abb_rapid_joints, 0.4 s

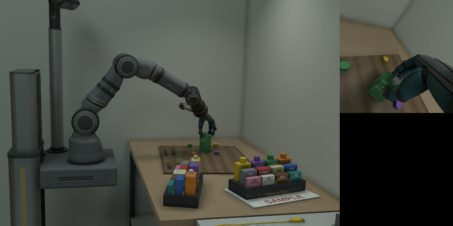R joints 2 28 10 92 24 28 -37, 581 121 85, -2 8 -100, 90 44 1, 33, tips 13 17 105, 18 62 105, 3 63 106. Torso joints 517. Base. Camera 70 -1605 470, 19 97 -16, 98 -19 2
MoveAbsJ [2.0,28.0,10.4,91.9,24.3,27.9,-36.7], vmax, fine, tool0;
g_MoveTo 33.3;
Set_thumb [13.2,16.7,104.8];
Set_index [17.7,62.4,105.5];
Set_middle [3.3,62.7,105.5];
Set_torso [516.5];
Set_base [0.0,0.0,0.0];

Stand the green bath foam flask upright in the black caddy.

MoveAbsJ [2.1,28.1,10.5,91.8,24.3,27.9,-36.8], vmax, fine, tool0;
g_MoveTo 13.1;
Set_thumb [12.2,20.0,104.8];
Set_index [17.7,55.1,105.5];
Set_middle [3.3,56.2,105.2];
Set_base [0.0,0.1,0.0];
